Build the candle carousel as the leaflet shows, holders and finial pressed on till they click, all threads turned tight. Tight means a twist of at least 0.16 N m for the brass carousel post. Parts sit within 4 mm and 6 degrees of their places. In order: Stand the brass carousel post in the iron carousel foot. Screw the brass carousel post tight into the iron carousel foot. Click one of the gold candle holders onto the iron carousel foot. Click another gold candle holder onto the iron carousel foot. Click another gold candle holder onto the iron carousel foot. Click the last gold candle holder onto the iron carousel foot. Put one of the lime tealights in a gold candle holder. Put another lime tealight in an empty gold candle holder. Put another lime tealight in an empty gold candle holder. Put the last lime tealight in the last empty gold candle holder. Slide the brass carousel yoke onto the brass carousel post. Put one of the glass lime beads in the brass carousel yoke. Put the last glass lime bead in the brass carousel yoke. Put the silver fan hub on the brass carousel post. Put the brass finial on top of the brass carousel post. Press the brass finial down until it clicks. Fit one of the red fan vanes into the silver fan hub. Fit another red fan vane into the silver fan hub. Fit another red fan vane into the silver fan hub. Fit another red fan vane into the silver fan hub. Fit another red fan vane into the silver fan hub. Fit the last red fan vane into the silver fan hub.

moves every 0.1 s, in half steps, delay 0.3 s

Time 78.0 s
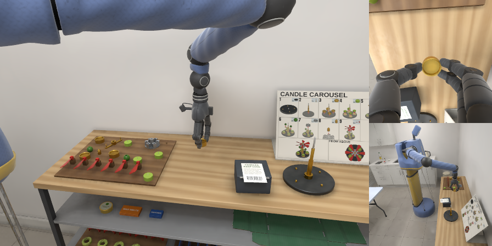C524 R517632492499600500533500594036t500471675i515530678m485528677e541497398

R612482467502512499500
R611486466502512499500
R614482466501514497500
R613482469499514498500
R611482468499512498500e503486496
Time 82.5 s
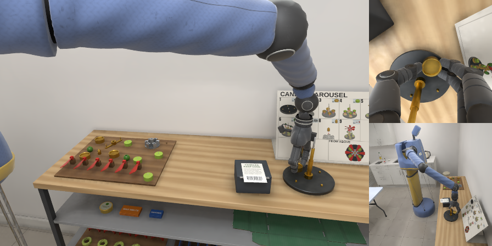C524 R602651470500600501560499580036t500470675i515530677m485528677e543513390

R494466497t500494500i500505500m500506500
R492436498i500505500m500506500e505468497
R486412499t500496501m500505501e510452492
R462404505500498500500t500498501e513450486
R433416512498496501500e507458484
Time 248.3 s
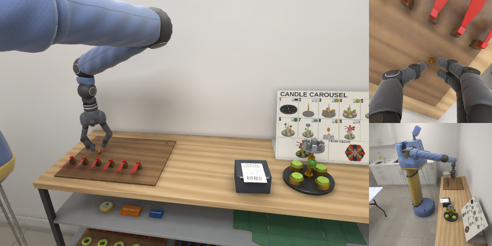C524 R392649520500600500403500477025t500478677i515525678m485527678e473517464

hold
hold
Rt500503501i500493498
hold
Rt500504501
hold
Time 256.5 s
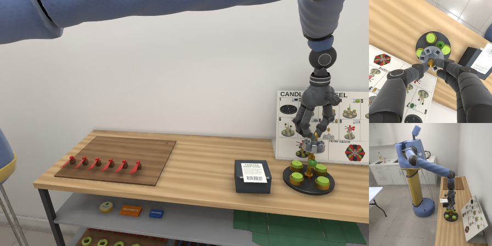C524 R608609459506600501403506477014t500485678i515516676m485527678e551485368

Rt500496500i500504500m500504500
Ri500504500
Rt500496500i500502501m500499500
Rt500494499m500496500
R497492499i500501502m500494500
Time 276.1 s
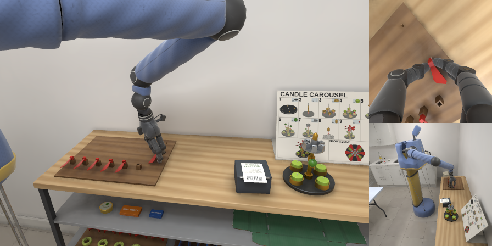C524 R460649504510598518557509418025t500487677i515515677m485554678e521507429

R497464499
R497458499
R497470499
hold
hold
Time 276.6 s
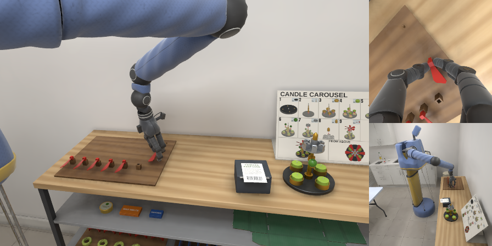C524 R460644504510598518557509418025t500487677i515515677m485554678e522503428

hold
R497482499e502488499
R499464498e503478496
R507440496e513464486
R519424489498500501500e523452476
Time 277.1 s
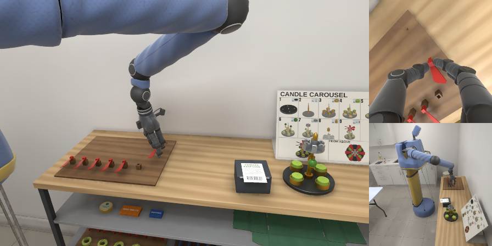C524 R460642504510598518557509418025t500487677i515515677m485554678e522501428

R553434475494498501500
R586452466494498501500
R605466458493498504500
R605472458493498504500
R604472461494498501500e541476422
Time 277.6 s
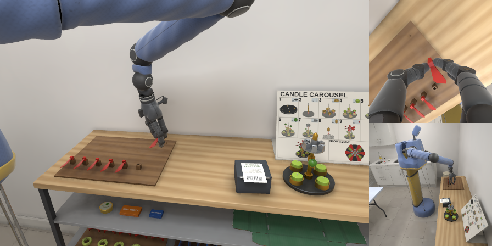C524 R469626501510598516558507419025t500487677i515515677m485554678e530490417

R603472459494498501500e536476425
R605472458492498502500e533482427
R605472458492498502500e529484429
R605472458494498501500e525488434
R605472458495498503500e524490432
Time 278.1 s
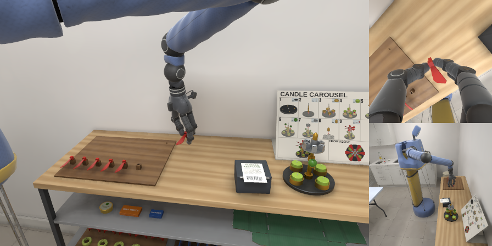C524 R498619489506599511559505420025t500487677i515515677m485554678e542484395

R605472458495498503500e519490439
R603472459494498501500e515492448
R605472458492498502500e512492455
R603472459492498502500e508488461
R603472459494498501500
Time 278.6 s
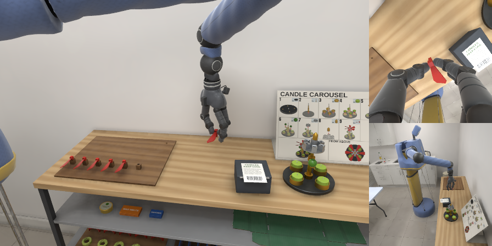C524 R528613478503600506561503421025t500487677i515515677m485554678e548480376

R603472459494498501500
R605472458494498501500
R603472459494498501500
R605472458494498501500e499488498
R603472459494496501500
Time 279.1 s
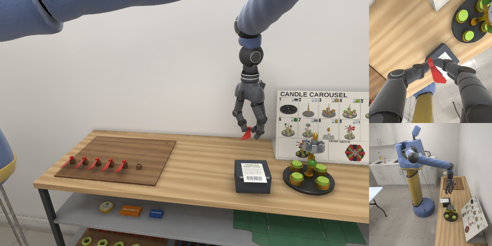C524 R557606467500600500563500422025t500487677i515515677m485554678e551477366

R601470460493496499500
R600476458493498499500
R599482461494498501500
R587494463494498501500
R557518475
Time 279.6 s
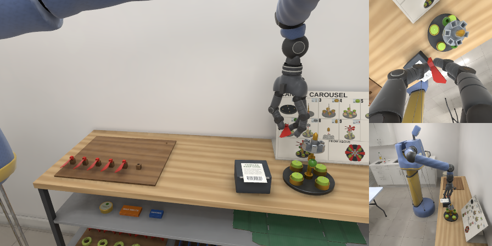C524 R587599456497600494565497424025t500487677i515515677m485554678e550475365

R524536489
R503536496
R496526497499500498500
R495512498
hold
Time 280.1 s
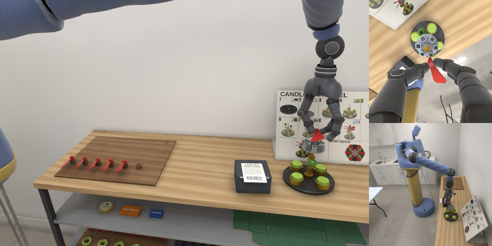C524 R604604449496600491566496425025t500487677i515515677m485554678e550479370

hold
hold
hold
hold
hold
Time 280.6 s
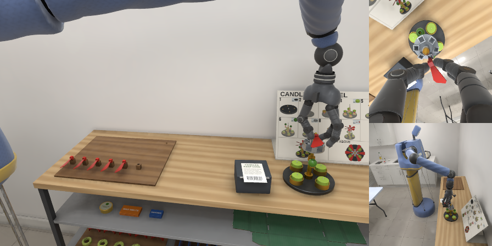C524 R604607449496600491566496425025t500487677i515515677m485554678e550480371

hold
R496502497498500501500
R496508497499498503500
R497512499
R497512499
R497512499
R496512497500502500500
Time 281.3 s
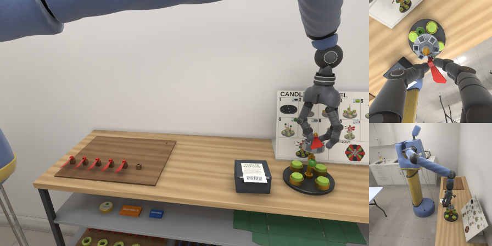C524 R604609449495599490566496425025t500487677i515515677m485554678e550481372

R495512498
R496510500500502500500
R496504500
hold
hold
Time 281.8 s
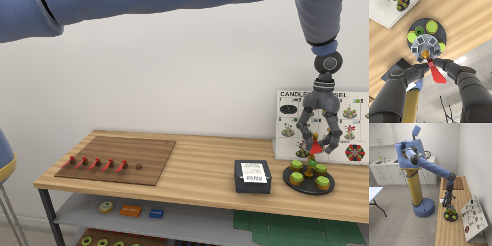C524 R604614449495599490566496425025t500487677i515515677m485554678e550484374

hold
hold
Ri500503500
Rt500502499
Rt500503499
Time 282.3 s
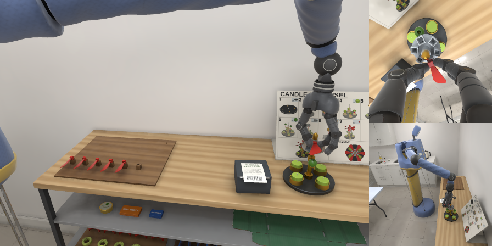C524 R604614449495599490565496424025t500487677i515515677m485554678e550484373

Rt500503499i500503500
Ri500503499
Rt500501500
Rt500499501i500503500
Rt500498501i500504500
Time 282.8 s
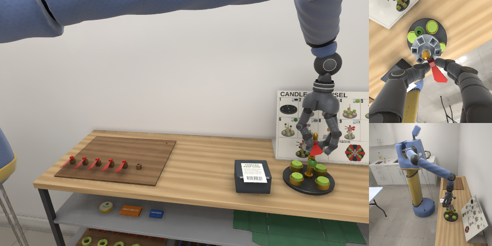C524 R604614449495599490565496424025t500490676i515520677m485554678e550484373

Ri500504500
Rt500499500i500505501
hold
Ri500502501
R497494499i500500501
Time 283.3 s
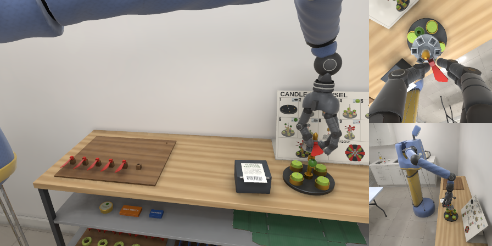C524 R604614449495599490565496424030t500488677i515526677m485554678e550484373

R496480497
R493464499
R479442503e497470502
R458432507e498466492
R423456513e501480481
R393494518500498500500e503498485
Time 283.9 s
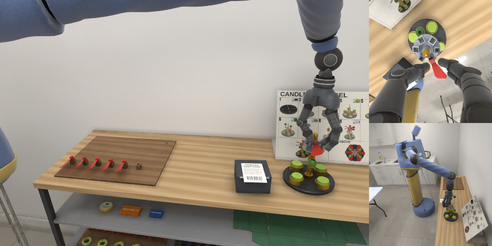C524 R602607450495599491565496424030t500488677i515527678m485554678e550479371

R383512524502496499500e503506489
R379516526e502506495
R378516524501498502500
R377516525503498501500
R378516524503498501500
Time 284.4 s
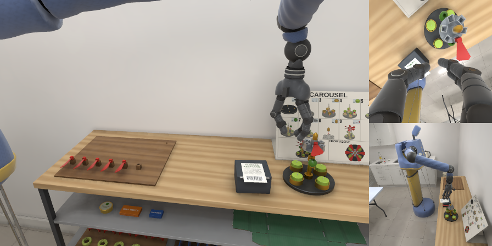C524 R576604455497600492567496426030t500488677i515526678m485554678e551476365

R378514524
R380514523501498502500e496510530
R378516524503496501500e493506533
R379514526e491510542
R380514523503498501500e490516544
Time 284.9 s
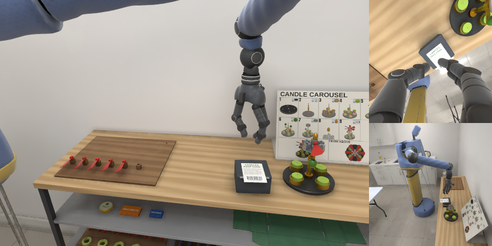C524 R543609462497600493568497427030t500488677i515526678m485554678e550478369

R378514524503498501500e489514547
R379516521503498501500e486518553
R379514526503498501500e483514560
R381516525503496501500e479514564
R378516524e476518568
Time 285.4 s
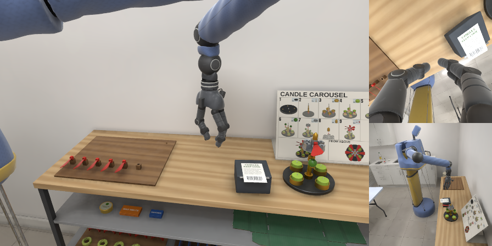C524 R510614469499600495570498428030t500488677i515526678m485554678e547480382

R378514524503498501500e473518570
R381512525503498501500e467520573
R380514523e460524580
R380514523502498499500e456522582
R378514524503496501500e452520582
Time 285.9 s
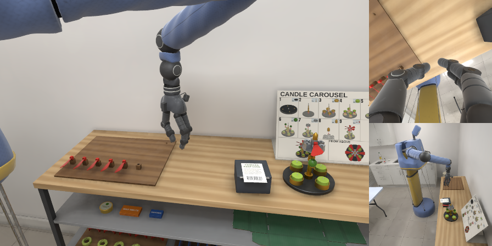C524 R477619475499600497572499430030t500488677i515526678m485554678e538483403

R381514525503496501500
R380516523
R380518523503498498500
R387520524e437526576
R413540516503498501500e446534560
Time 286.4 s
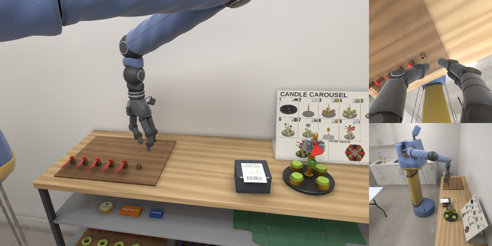C524 R445623482499600498573499432030t500488677i515526678m485554678e523489427

R446556509
R475554500
R494534501
R498518497
R496504497
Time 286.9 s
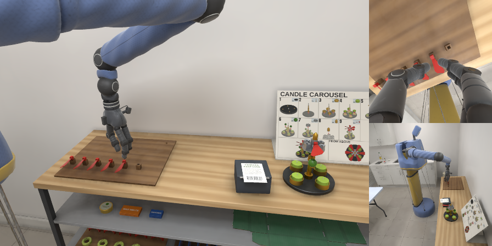C524 R425635486500600500574500433030t500488677i515526678m485554678e510498442

hold
hold
R497510499
R497524499
R497534499
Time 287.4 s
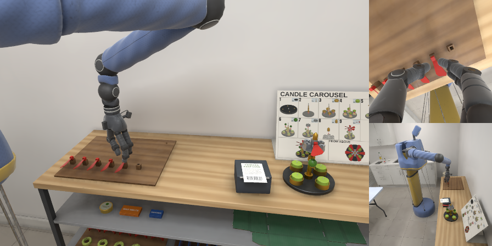C524 R425637486500600500574500433030t500488677i515526678m485554678e510500442

R499536498
R502530495
R505518493
R503508494
hold
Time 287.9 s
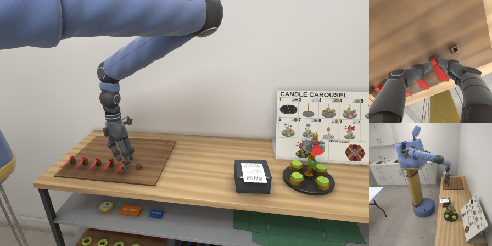C524 R425646486500600500574500433030t500488677i515526678m485554678e509507442

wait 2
Ri500495500
hold
Ri500495499
Ri500495499
Ri500495499
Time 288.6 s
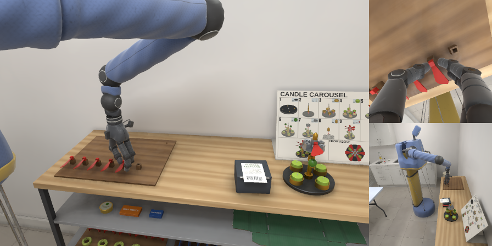C524 R426647485500600500574500433029t500488677i515524678m485554678e509507441

Ri500495499
Ri500495499
Ri500495499
Ri500495499
Rt500501499
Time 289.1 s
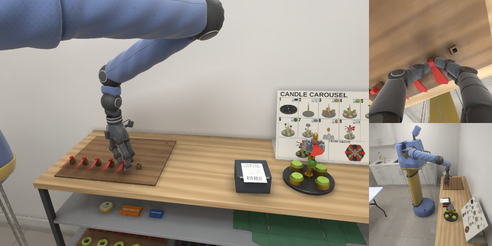C524 R426647485500600500574500433026t500488677i515517677m485554678e509507441

hold
Rt500502499
hold
hold
R497494499
R497482499
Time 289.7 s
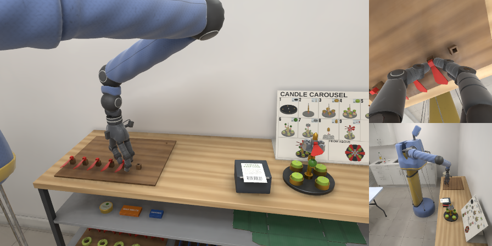C524 R426647485500600500574500433025t500488676i515516677m485554678e509507441

R499464498
R510440497499502498500
R527422494499506498500
R564432487500514500500e553448448
R598454482500520500500e570462424
R614468478498522501500
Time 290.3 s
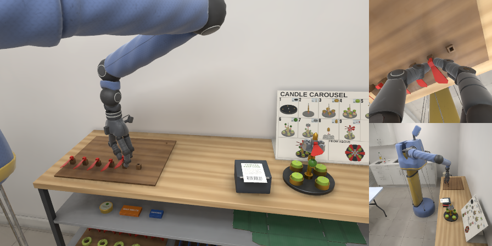C524 R428638485500600500573500432025t500488676i515515677m485554678e513499438

R619470480498524501500
R615472480500524500500e561478411
R613472481500524500500e554476413
R613470481500524500500
R616470479498524501500
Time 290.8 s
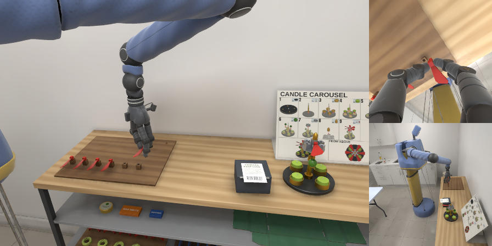C524 R457627480499600500558501419025t500488676i515515677m485554678e532491415

R615472477498524501500
R616472479499524498500e533486423
R612472479499524498500e526486428
R616470482500524500500e523488430
R612470479500524500500e521492431
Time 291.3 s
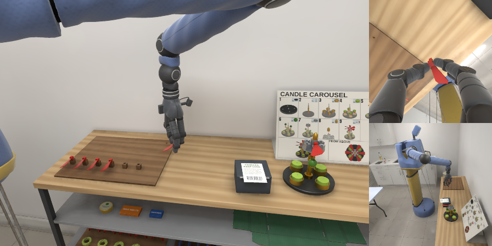C524 R489620475498600500538501408025t500488676i515515677m485554678e544486391

R616468479499524498500e518492437
R614472478499524498500e515496444
R615472480500524500500e511496453
R615472480500524500500e509496458
R615470480499524498500e507498467
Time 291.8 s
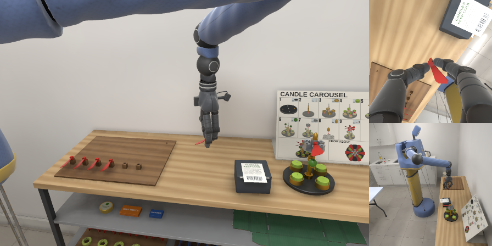C524 R521612470498600500516500401025t500488676i515515677m485554678e550483372

R612470479499524498500e504498475
R612470479499524498500e502496483
R613470481499524498500e501498490
R613470481499524498500e500500500
R615470480499524498500e499498503
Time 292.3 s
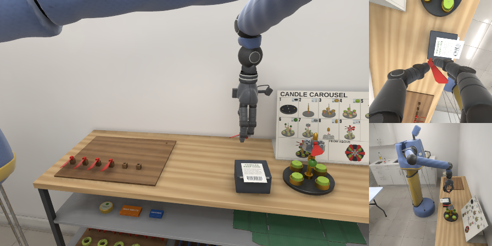C524 R554605465497600500493500400025t500488676i515515677m485554678e552481362

R612472479499524498500e498500513
R609476478499524498500e497504527
R598488482499520498500e495510537
R567514488499514498500e495520537
R531538494
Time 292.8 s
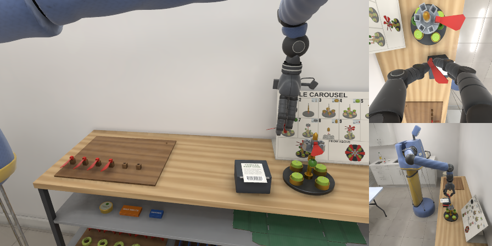C524 R586598459496600500470499405025t500488676i515515677m485554678e552480362

R506538499501502497500
R497528499
R495512498
hold
hold
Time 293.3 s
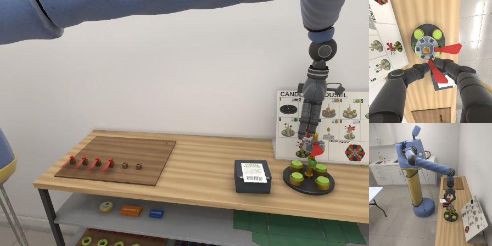C524 R600605457496600500462498408025t500488676i515515677m485554678e551485366

R497498499
hold
hold
R495502496501496502500
R493508492504494503500
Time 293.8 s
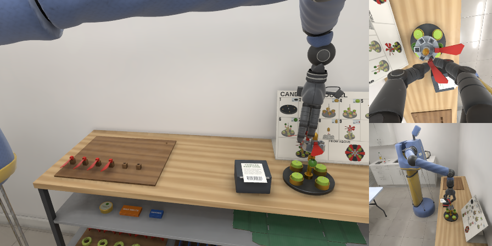C524 R600607457496600500462499408025t500488676i515515677m485554678e551485366

R496512493503496501500
R497512495
R496512500
R497512502500502500500
R497512502500506500500
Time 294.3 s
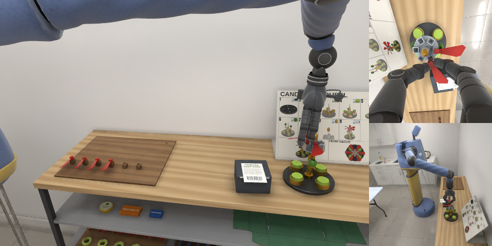C524 R599609457495600501465500406025t500488676i515515677m485554678e552487365

R496512500502508499500
R497506499
R498498497500502500500
hold
R496496500
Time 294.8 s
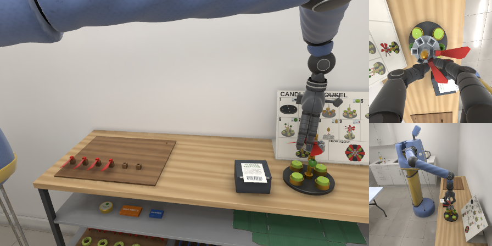C524 R599614457495600502461500408025t500488676i515515677m485554678e552489365

Rt500501500i500503499
hold
hold
R496496497i500503500
Ri500504500
